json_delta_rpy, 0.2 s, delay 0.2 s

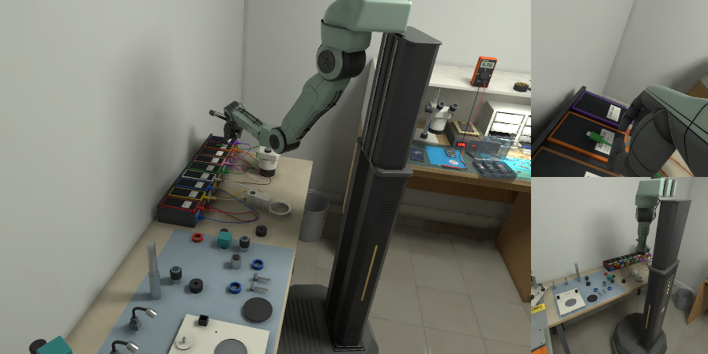R 413 -602 868, 23 -9 -97, -36 -93 0, 6, tips 22 39 129, 24 74 131, 8 53 90, -14 48 80. Base. Camera 406 1177 1745, -9 -85 -52, -100 7 6

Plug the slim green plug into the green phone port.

{"arm": {"position": {"x": 2.8, "y": -0.7, "z": -3.1}}}
